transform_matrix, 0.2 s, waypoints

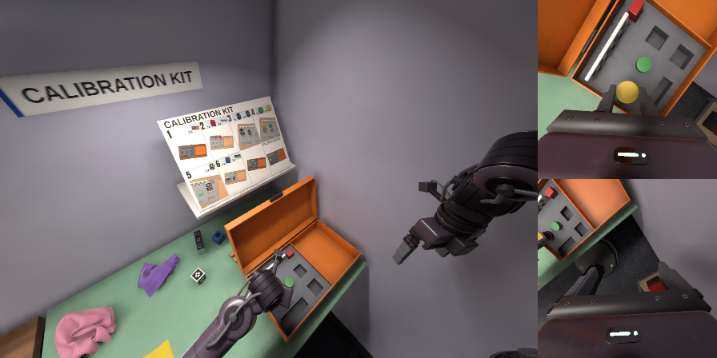R 303 -413 323, 0 0 -100, 0 -100 0, 110. L 354 -68 97, 29 -17 -94, -50 -87 0, 40. Base. Head -9 39. Camera 138 -16 740, 77 -11 -63, -15 -99 0
right matrix: 1.000 0.000 -0.003 0.303 0.000 -1.000 0.002 -0.413 -0.003 -0.002 -1.000 0.323; gripper: 0.110
left matrix: 0.815 -0.498 0.294 0.354 -0.468 -0.867 -0.171 -0.068 0.340 0.001 -0.940 0.097; gripper: 0.040
base: 0.000 0.000 0.000
head: -0.150 0.680

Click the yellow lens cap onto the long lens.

right matrix: 1.000 0.000 -0.002 0.302 0.000 -1.000 0.002 -0.413 -0.002 -0.002 -1.000 0.323
left matrix: 0.815 -0.498 0.297 0.354 -0.467 -0.867 -0.171 -0.069 0.343 0.000 -0.940 0.090; gripper: 0.030
